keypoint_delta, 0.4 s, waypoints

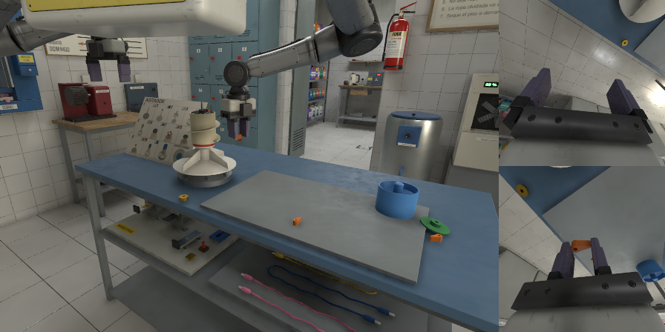R -32 187 849, 0 100 0, 80 0 60, 30. L -418 28 888, 0 100 0, 96 0 -29, 94. Base. Camera 404, 0 33 95, 100 -1 0

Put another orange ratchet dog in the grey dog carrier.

R431426610509500498491500504 L500500500500500500500500500 B500500500
